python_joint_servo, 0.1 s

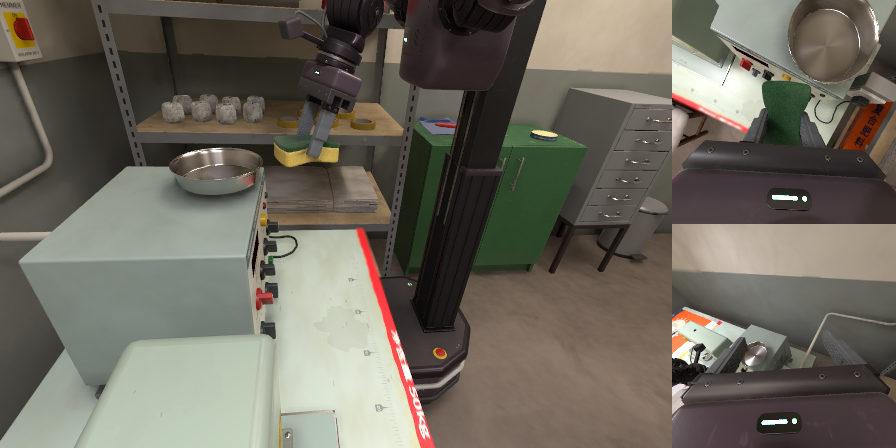R joints 131 32 -87 120 -58 -16 -22, 486 71 633, 75 53 -39, 54 -84 -11, 110. L joints 6 110 -7 130 -66 -4 -27, 407 392 330, 33 13 -94, 37 -93 0, 43. Torso joints 816. Camera 427 937 503, -11 -85 -51, -99 11 5
right.servo_j([2.280, 0.557, -1.515, 2.088, -1.019, -0.274, -0.384])
right.gripper.move(0.110)
left.servo_j([0.104, 1.921, -0.123, 2.275, -1.160, -0.064, -0.474])
left.gripper.move(0.043)
torso.move(0.816)

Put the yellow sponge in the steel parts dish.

right.servo_j([2.278, 0.559, -1.516, 2.090, -1.017, -0.275, -0.385])
left.servo_j([-0.182, 1.989, 0.164, 2.165, -1.130, 0.001, -0.474])
left.gripper.move(0.041)
